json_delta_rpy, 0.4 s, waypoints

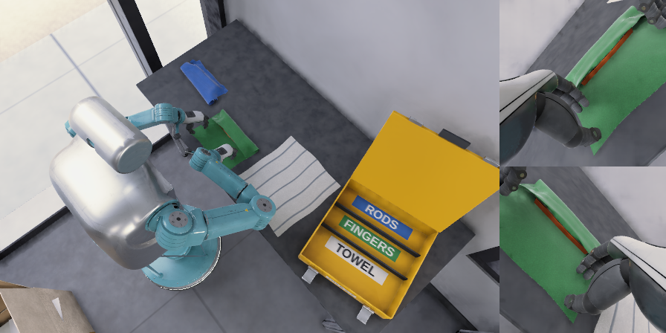R 401 -47 31, -1 0 -100, 100 2 -1, 40, tips 15 19 124, 21 74 125, 4 74 125. L 418 147 30, -1 0 -100, -98 20 1, 39, tips 16 -20 124, 21 -74 125, 4 -74 125. Base. Camera 118 -579 1339, 24 31 -92, 73 -69 -4

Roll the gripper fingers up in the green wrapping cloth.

{"right": {"position": {"x": 0.0, "y": 0.7, "z": -16.3}, "rotation": {"roll": 0.0, "pitch": 0.0, "yaw": -0.5}, "grip": 0.42, "thumb": {"thumb_x": 0.0, "thumb_y": -0.1, "thumb_z": 0.0}, "index": {"index_x": -0.1, "index_y": 0.7, "index_z": -0.2}, "middle": {"middle_x": 0.0, "middle_y": 0.2, "middle_z": 0.0}}, "left": {"position": {"x": 0.2, "y": 0.1, "z": -16.2}, "thumb": {"thumb_x": -0.1, "thumb_y": -0.1, "thumb_z": 0.0}, "index": {"index_x": 0.0, "index_y": 0.1, "index_z": 0.0}, "middle": {"middle_x": 0.0, "middle_y": -0.1, "middle_z": 0.0}}, "base": {"forward": 0.2, "left": -0.1, "turn_left": 0.0}}
